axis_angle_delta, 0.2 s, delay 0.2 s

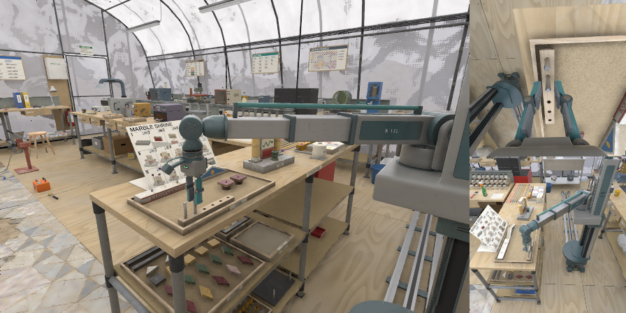R 574 611 948, 0 0 -100, 100 2 0, 24. Base. Camera -16 1086 1294, 64 -72 -27, -75 -66 0

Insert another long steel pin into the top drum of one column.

position: 0.0 0.0 -1.5; rotation: 0.74 -0.67 0.00 0.1
base: 0.0 0.0 0.0
